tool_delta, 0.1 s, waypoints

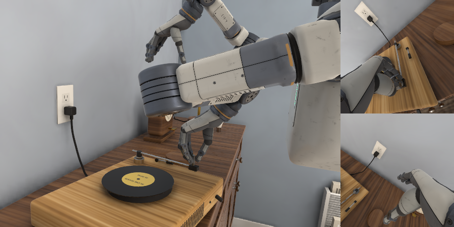R -15 -5 866, 0 100 0, -94 0 33, 96, tips 15 -12 123, 21 106 124, 4 106 125, -13 107 122, -28 104 102. L 80 247 687, -1 100 -1, 94 1 -33, 0, tips 16 -39 123, 21 -55 125, 4 -53 125, -12 -50 122, -28 -52 109. Camera 367, 1 19 98, 100 -6 0

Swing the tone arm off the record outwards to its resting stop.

L502500498499502500501t500500500i500500500m500500500r500500500l500500500
